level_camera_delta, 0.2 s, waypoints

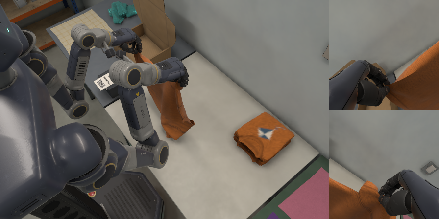R -18 671 556, 22 96 16, 77 -28 58, 0, tips 17 47 121, 22 57 126, 6 53 125, -13 49 122, -28 51 110. L -179 740 771, 22 96 17, -77 28 -58, 0, tips 16 -47 121, 22 -59 126, 5 -55 125, -13 -51 122, -27 -53 110. Base. Camera 1046, -7 83 55, 100 8 0

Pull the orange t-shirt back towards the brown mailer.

R499450500506500492500t505533478i497473486m499489494r500501500l500500500 L499450501506500492501t505466478i497525488m499512494r500499500l500499500 B500500500
